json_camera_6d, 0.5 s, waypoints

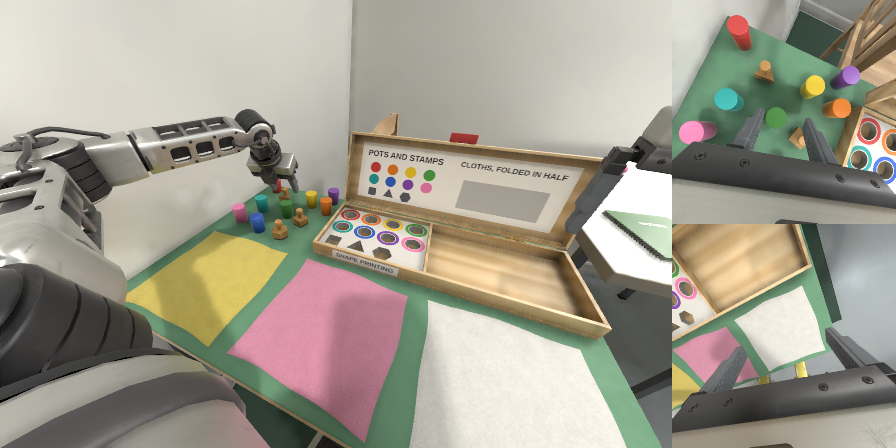R 332 18 236, 0 81 59, 81 35 -47, 110. L -148 -106 647, 10 42 90, 98 13 -17, 54. Base. Head 36 36. Camera 402, 0 -81 -59
{"right": {"position": [0.332, 0.018, 0.236], "rotation": [0.588, -0.476, 0.654, 0.809, 0.346, -0.475], "gripper": 0.110}, "left": {"position": [-0.148, -0.106, 0.647], "rotation": [0.186, -0.899, 0.396, 0.977, 0.128, -0.168], "gripper": 0.054}, "base": [0.000, 0.000, 0.000], "head": [0.628, 0.629]}

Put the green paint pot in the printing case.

{"right": {"position": [0.332, 0.018, 0.236], "rotation": [0.588, -0.476, 0.654, 0.809, 0.346, -0.475], "gripper": 0.110}, "left": {"position": [-0.156, -0.062, 0.685], "rotation": [0.172, -0.902, 0.395, 0.980, 0.116, -0.161], "gripper": 0.054}, "base": [0.000, 0.000, 0.000], "head": [0.627, 0.631]}
